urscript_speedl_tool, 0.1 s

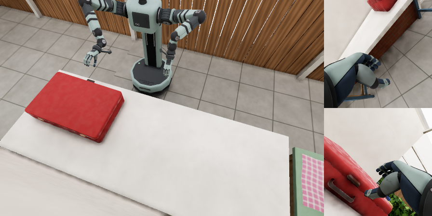R -514 921 865, -25 64 -72, -23 -77 -60, 60, tips 12 3 105, 17 76 106, 3 75 105, -10 76 102. L 31 1039 898, -1 100 0, 27 0 96, 44, tips 13 -11 104, 18 -68 105, 3 -68 105, -10 -68 102. Base. Camera 1082, 0 87 48, 100 0 0

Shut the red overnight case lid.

speedl(in_tool([-0.044, 0.016, -0.102, 0.50, 0.04, -0.07]), a=5) # right
rq_move(64) # right
set_thumb([0.000, 0.000, 0.000]) # right
set_index([0.000, 0.000, 0.000]) # right
set_middle([0.000, 0.000, 0.000]) # right
set_ring([0.000, 0.000, 0.000]) # right
speedl(in_tool([0.000, 0.000, 0.000, 0.00, 0.00, 0.00]), a=5) # left
rq_move(116) # left
set_thumb([0.000, 0.000, 0.000]) # left
set_index([0.000, 0.000, 0.000]) # left
set_middle([0.000, 0.000, 0.000]) # left
set_ring([0.000, 0.000, 0.000]) # left
set_base([0.000, 0.000, 0.00])
